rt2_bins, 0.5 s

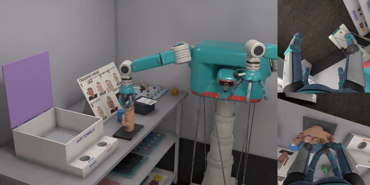R 417 -479 174, 1 -1 -100, 81 -58 1, 11, tips 0 -11 122, 12 0 123, 0 14 122, -13 0 122. L 488 148 350, 0 0 -100, 0 -100 0, 126, tips 0 73 123, 73 0 123, 0 -73 123, -73 0 123. Base. Camera 2021 205 921, -87 -33 -36, -36 93 0

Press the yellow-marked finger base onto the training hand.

0 127 128 133 128 128 128 255 128 128 128 128 128 128 128 128 128 128 128 128 128 128 128 128 128 128 0 128 128 128 128 128 128 128 128 128 128 128 128 128 128 128
